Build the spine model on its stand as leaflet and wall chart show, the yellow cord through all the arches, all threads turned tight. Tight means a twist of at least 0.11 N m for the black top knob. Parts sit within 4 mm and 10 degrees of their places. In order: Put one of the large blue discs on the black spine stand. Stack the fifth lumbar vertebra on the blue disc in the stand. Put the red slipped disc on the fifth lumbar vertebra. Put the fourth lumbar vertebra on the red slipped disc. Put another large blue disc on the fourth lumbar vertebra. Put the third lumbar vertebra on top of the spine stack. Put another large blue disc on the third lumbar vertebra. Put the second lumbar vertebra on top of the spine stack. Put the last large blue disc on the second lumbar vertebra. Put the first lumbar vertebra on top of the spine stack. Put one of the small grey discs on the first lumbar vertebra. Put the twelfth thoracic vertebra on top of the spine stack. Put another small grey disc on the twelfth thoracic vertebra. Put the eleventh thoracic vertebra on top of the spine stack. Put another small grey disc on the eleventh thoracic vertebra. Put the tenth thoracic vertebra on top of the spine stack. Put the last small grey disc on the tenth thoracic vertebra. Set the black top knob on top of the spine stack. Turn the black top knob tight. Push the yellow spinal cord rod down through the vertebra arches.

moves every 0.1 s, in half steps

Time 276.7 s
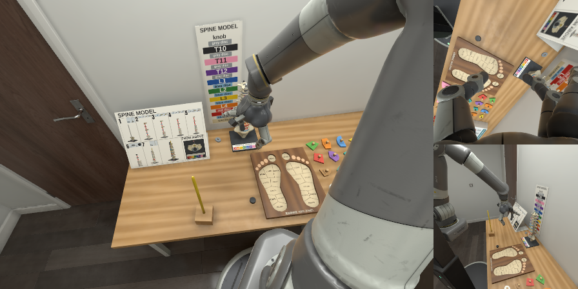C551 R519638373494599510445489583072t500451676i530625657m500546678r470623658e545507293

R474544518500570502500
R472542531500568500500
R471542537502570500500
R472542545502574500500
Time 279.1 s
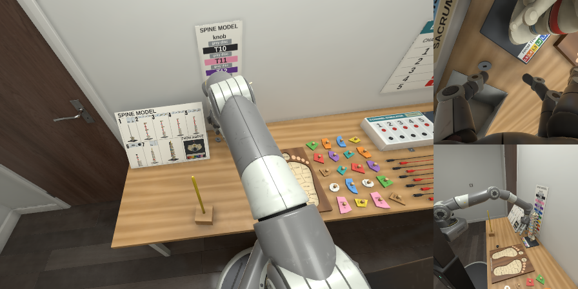C551 R491694424508599489560486421072t500451676i530625657m500546678r470623659e501578347

hold
R500506500
R500516500500498500500
R502528500500496500500
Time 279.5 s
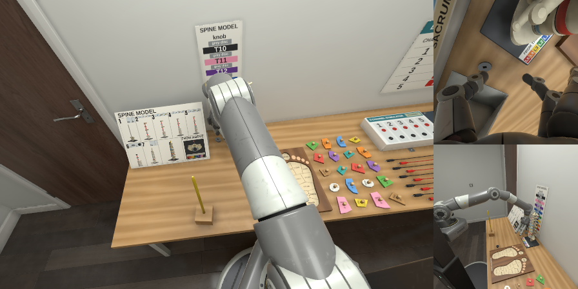C551 R491696424508599489560486422072t500451676i530625657m500546678r470623659e501579348

R502540502500496500500
R500540502
R500534500
R500522500
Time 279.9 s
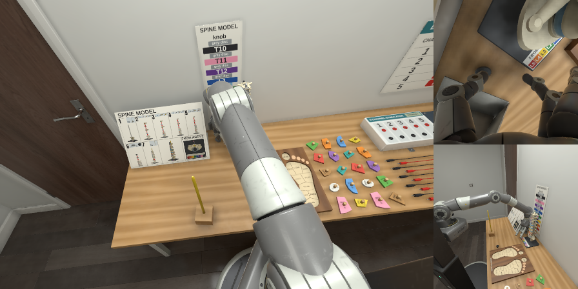C551 R491705424508599489562486423072t500451676i530625657m500546678r470623659e501586349

R500514500
R499506494
R500504484
R499504470
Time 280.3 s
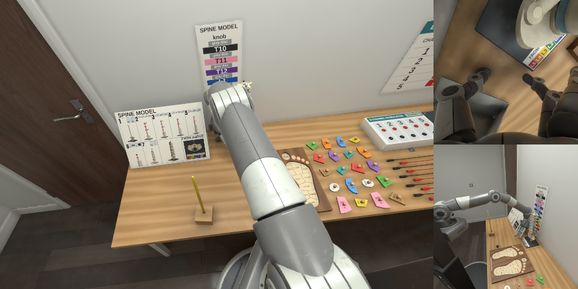C551 R491706423508599490562487423072t500451676i530625657m500546678r470623659e501585348

R499504454
R499504441
R499504438
R499504438e494454487
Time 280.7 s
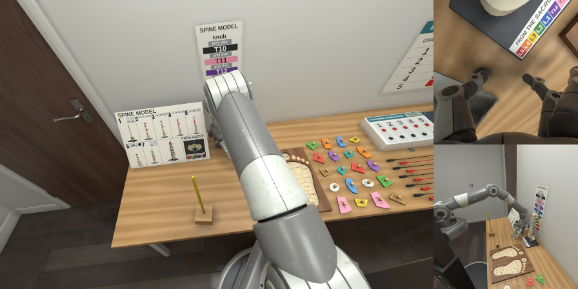C551 R491706411508599490562488422072t500451676i530625657m500547678r470623659e499573346

R498504436e494458487
R498504436e492462485
R498504436e490466485
R498504436e492468485
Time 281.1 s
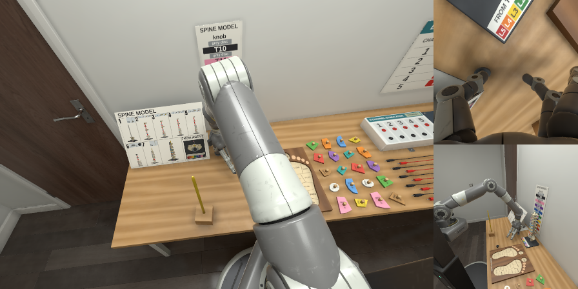C551 R490706398508599491562488422072t500451676i530625657m500546678r470623659e498563342

R498504436t500501501
R498504436
R498504436
R498504436
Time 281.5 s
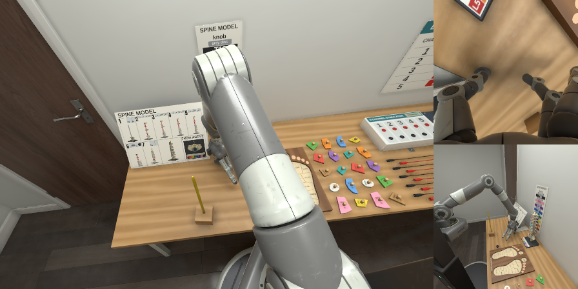C551 R490706385508599491562488422073t500451676i530625657m500546678r470623659e496556339

R500504435
R498504436
R498504436
R499504438e492484487
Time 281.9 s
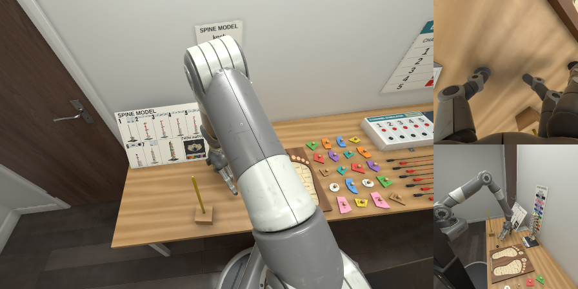C551 R490706372508599491562488422072t500451676i530625657m500547678r470623659e494550335

R499504441e492486489
R501504453t500502500e493490491
R499504468e493496495
R499504482e496502499
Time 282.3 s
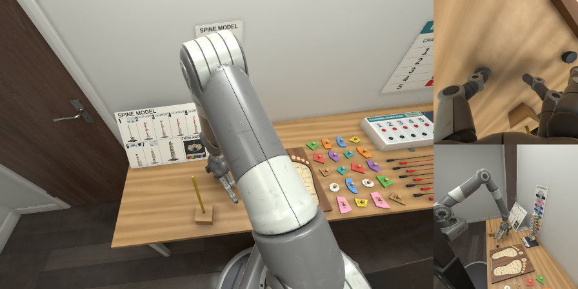C551 R490706364508599490562488422072t500451676i530625657m500546678r470623659e493547332

Re496504501
hold
Rt500501499
Rt500500499
Rt500501497m500498497r500502498
R500494498498498498500t500507490m500490484
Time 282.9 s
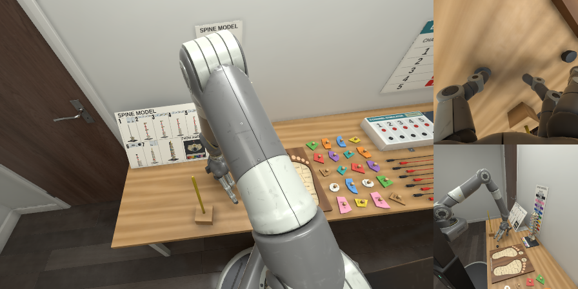C551 R490706364508599490562487422070t500452675i530625657m500546678r470623659e493547332

R500480500498494498500t500511485m500489482
R498462510500480500500t500511485m500490486
R493450521502462502500t500508490m500497495
R491454532503442504500t500505496m500501500
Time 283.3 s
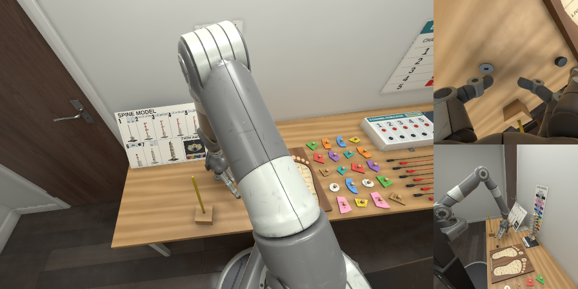C551 R489700365509599491570487430046t500464661i530625657m500533660r470622660e494541329

R488464540503424504500t500498506i500499501m500497499r500502498e530480497
R489482536503418506500t500492507i500501500m500497500r500503497
R489500524501416508500t500498500
R488510514501416508500t500503496m500499500
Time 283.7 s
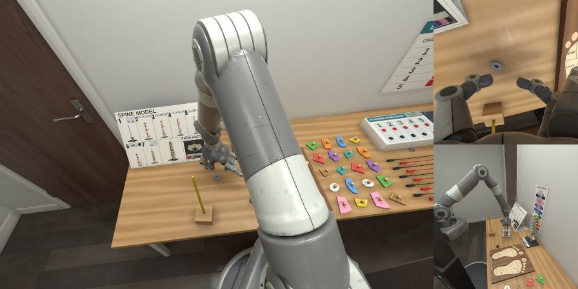C551 R487694373508600498599492488045t500463663i530626656m500531660r470621660e501539330

R486516512501416508500t500502496i500499501m500498499r500503497
R487518510499416506500t500499498m500500499
R489518510499418504500t500502499i500501499m500501500r500505496e540520526
R489518510499428504500t500502499m500501500r500503497
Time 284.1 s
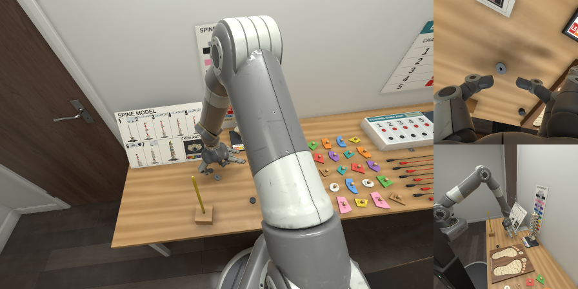C551 R483698376503600502586496550042t500465658i530624658m500530659r470621660e508542335

R491520507499442504500r500504496
R495520505498462502500r500501499
R498520502500482500500i500502498r500501499
R500514500500494500500
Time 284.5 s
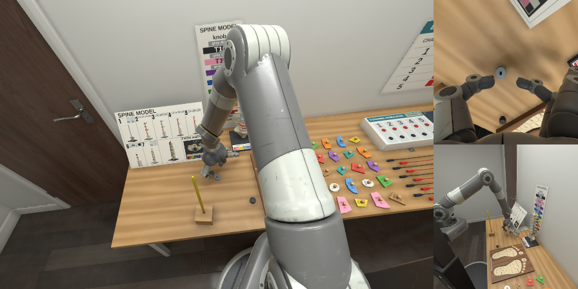C551 R482702377501600501566498575041t500467658i530623659m500531660r470625657e512547339

hold
R500500500
hold
hold
R499504496
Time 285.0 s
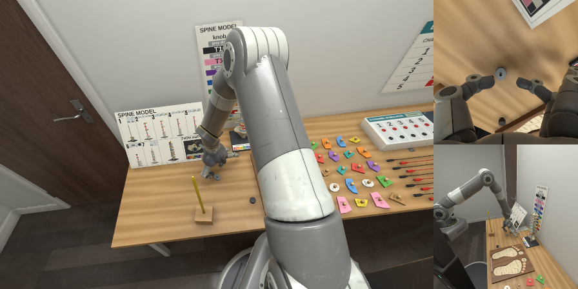C551 R482703377501600501566498575041t500467658i530623659m500531660r470624657e512547339

R501512492500504500500
R500524488500508500500
R500536486500508500500
R500538486500506500500
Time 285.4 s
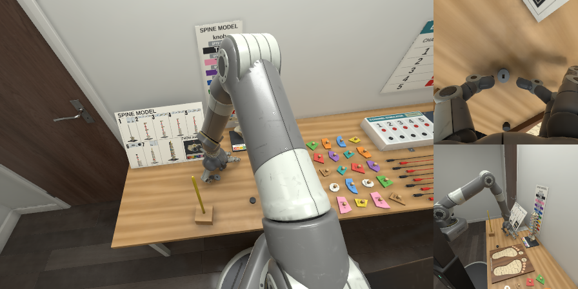C551 R482709374501600501570499572041t500467658i530623659m500531660r470624657e509550340

R501534492
R500524498
R500516500
R500508500
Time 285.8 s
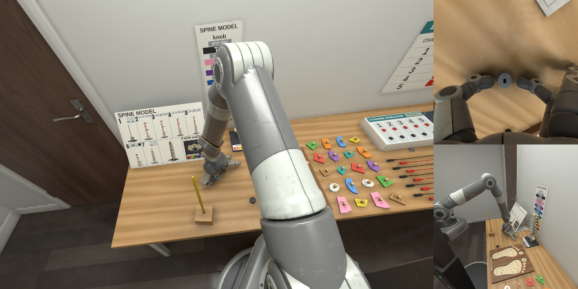C551 R482714374501600501570498571041t500467658i530623659m500531660r470624657e507555341

hold
hold
hold
Rt500506500i500502498m500495500
Rt500512500m500489500
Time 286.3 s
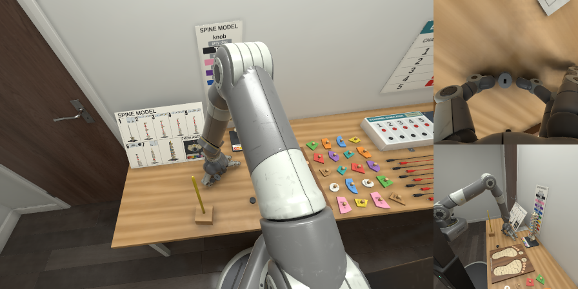C551 R482714374501600501570498571039t500468657i530623659m500530660r470624657e507555341

Rm500489500
Rt500509500m500489500
Rt500496500m500499500
Rt500497499i500501499m500497498r500497502
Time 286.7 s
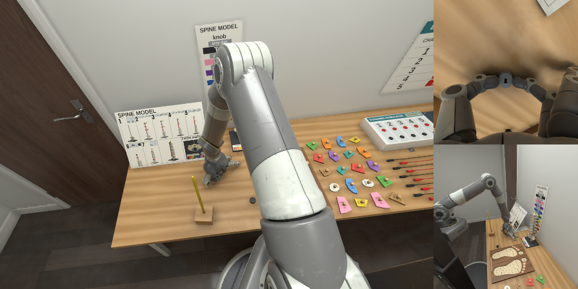C551 R482714374501600501570498571024t500475658i530622660m500522661r470624657e507555341

Rt500499498i500497503m500495496r500493506
Ri500493506m500496497r500492506
Rt500504499i500491507m500495499r500492506
R500496500i500491506r500492506
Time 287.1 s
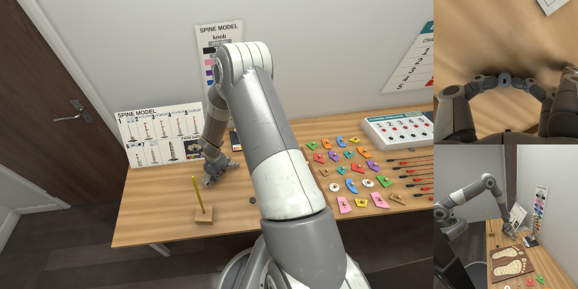C551 R482714374501600501570498571024t500474657i530617663m500520659r470617663e507555341

R500496500t500503500i500493505m500496500r500492505
R500496500m500496499r500492505
R500496500t500503499i500494504r500492505
Rt500504499i500495503m500495499r500495503
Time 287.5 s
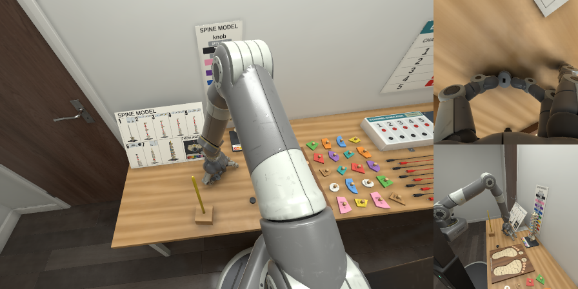C551 R482713374502600501570498571021t500475658i530610669m500519660r470608669e506554341

Rt500505498i500495503m500495498r500494504
Ri500494503r500493504
Ri500493504m500494498r500493504
R500496498i500492504r500492504
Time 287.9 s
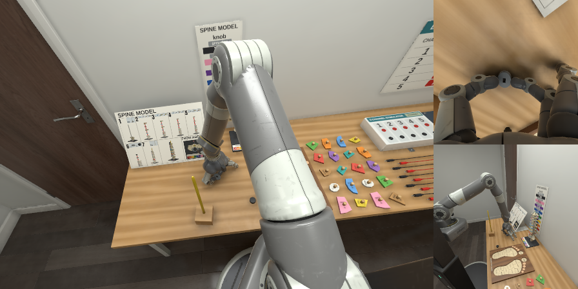C551 R482712374502600502570497571021t500475658i530606671m500519660r470604671e506553341

R500486500498504502500i500492505r500492504
R507468503498510502500i500492504r500493504
R520442511500520500500i500494503r500495503
R531420520500532500500i500497501e543444477
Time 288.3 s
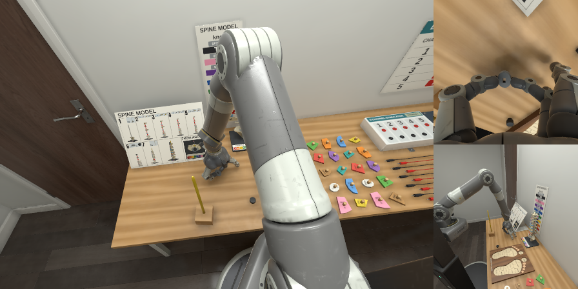C551 R485703376502600502578497563021t500475658i530597676m500519660r470596676e509547338

R545404530498546500500i500497501
R554396536498558500500
R559392540498566500500
R561392541500570500500
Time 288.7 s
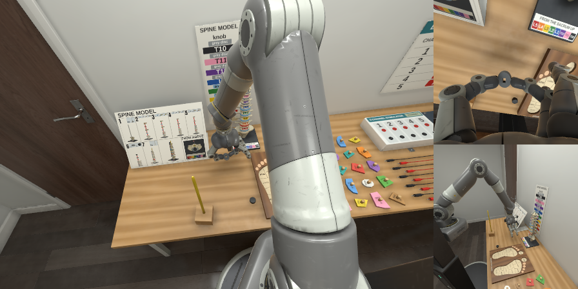C551 R497680383502600501597498522021t500475658i530594676m500519660r470595676e519533330

R562394545500574500500
R562394545498578500500e525460462
R560394548498580500500
R562394547498584500500
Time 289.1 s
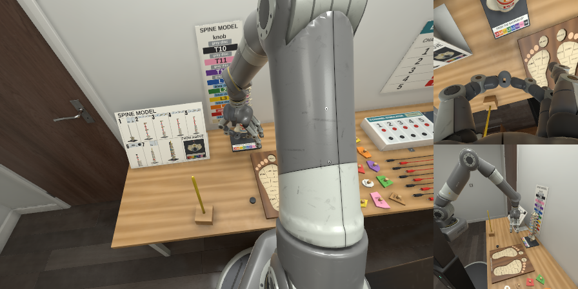C551 R509660392501600500596499471021t500475658i530594676m500519660r470595676e524523321

R560396548498586500500
R560396550500586500500
R562396551500588498500e504492489
R560398551498588498500e506500501
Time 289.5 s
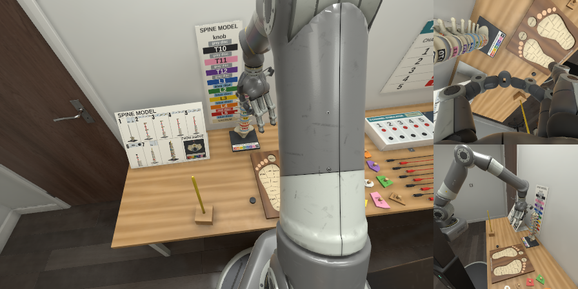C551 R522636402500600499557499418021t500475658i530594676m500519660r470595676e524519317

R559404558498588500500e502510514
R554412563500584500500e502520524
R548426563500574498500
R542438560500560498500
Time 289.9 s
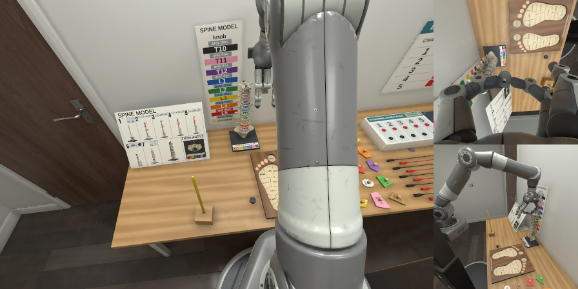C551 R535615417499600498492498400021t500475658i530594676m500519660r470595676e525523321

R535450555500542500500
R529460544500526500500
R520470527500512500500
R512482514
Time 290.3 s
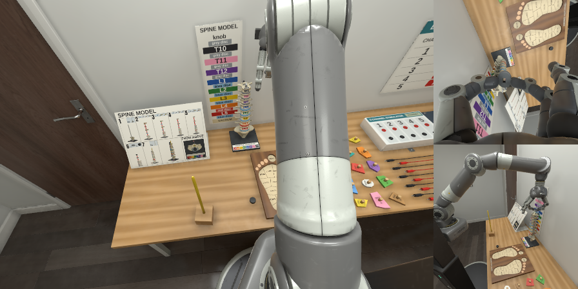C551 R540607425499600498475498403021t500475658i530594676m500519660r470595676e527530328

R505492505502500498500
hold
hold
R500500500500500500500
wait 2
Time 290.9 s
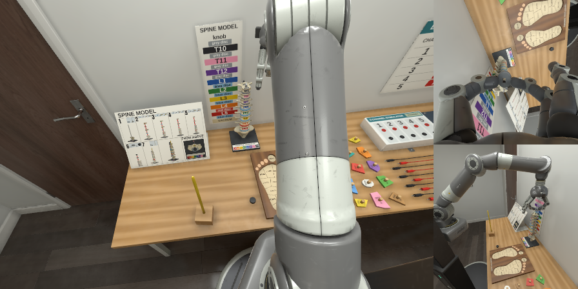C551 R541606425499600498475498403021t500475658i530594676m500519660r470595676e527531329

B500500501
B500500507
B500500516
B500500527
